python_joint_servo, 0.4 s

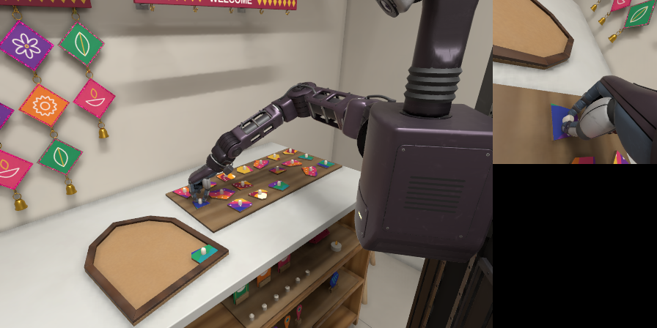R joints 96 59 -121 98 62 -29 41, 551 -248 788, 5 1 -100, 95 30 5, 3, tips 13 28 105, 13 50 106, 5 36 62, -8 34 56, -18 33 50. Torso joints 559. Base. Camera 204 484 1255, 23 -88 -40, -97 -24 -3
arm.servo_j([1.679, 1.026, -2.109, 1.711, 1.077, -0.514, 0.719])
arm.gripper.move(0.003)
arm.move_thumb(0.013, 0.028, 0.105)
arm.move_index(0.013, 0.050, 0.106)
arm.move_middle(0.005, 0.036, 0.062)
arm.move_ring(-0.008, 0.034, 0.056)
arm.move_little(-0.018, 0.033, 0.050)
torso.move(0.559)
base.move(0.000, 0.000, 0.000)

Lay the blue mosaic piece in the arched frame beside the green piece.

arm.servo_j([1.688, 1.028, -2.109, 1.714, 1.089, -0.520, 0.711])
arm.gripper.move(0.000)
arm.move_thumb(0.013, 0.030, 0.104)
arm.move_index(0.013, 0.047, 0.105)
arm.move_middle(0.006, 0.036, 0.060)
arm.move_ring(-0.008, 0.034, 0.054)
arm.move_little(-0.018, 0.033, 0.049)
